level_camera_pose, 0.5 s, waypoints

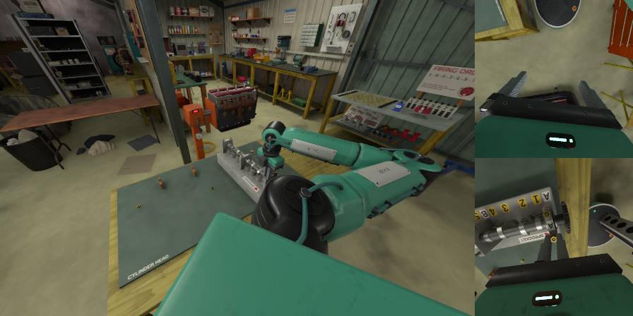R 130 488 495, 0 100 0, 52 0 -85, 11. L -420 95 -222, 1 100 0, 17 -1 -98, 110. Base. Head -66 38. Camera 669, 0 62 78, 100 0 0
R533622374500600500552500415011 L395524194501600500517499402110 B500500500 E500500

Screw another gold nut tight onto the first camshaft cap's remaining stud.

R533622374500600500509500400022
